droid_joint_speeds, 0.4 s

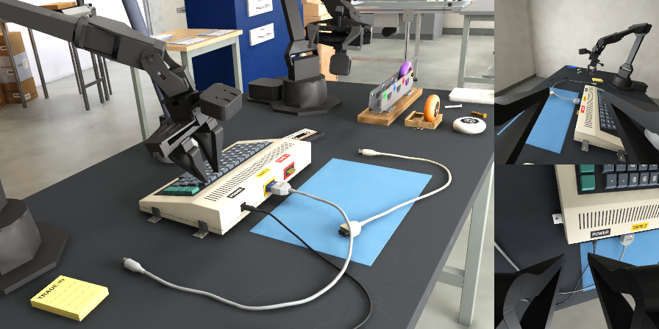R joints 42 -6 119 4 50 37, 326 -221 119, 19 23 -96, -6 97 22, 27. L joints 22 -21 144 106 55 57, 298 201 236, 26 -96 -13, -96 -27 5, 66. Camera 835 -722 442, -60 69 -41, 78 62 -8

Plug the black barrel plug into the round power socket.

[-0.01, -0.13, 0.13, -0.03, -0.10, 0.01, 0.59, 0.00, 0.00, 0.00, 0.00, 0.00, 0.00, 0.00]
